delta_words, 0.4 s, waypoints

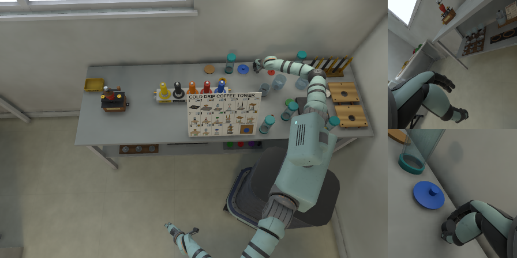R 413 1404 1055, 0 100 0, -31 0 95, 23, tips 12 23 104, 18 58 105, 3 59 105. L -115 1421 32, 0 100 -1, 81 -1 -58, 51, tips 13 -8 105, 18 -71 106, 4 -71 105. Base. Camera 1419, -1 92 40, 100 1 0

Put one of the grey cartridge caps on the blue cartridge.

R left 5 up 46 near 3 tipaway 0 close 15t502507499i500493498m500497500 L down 1 tipaway 0 open 1t500500500i500499500m500500500 B500500500
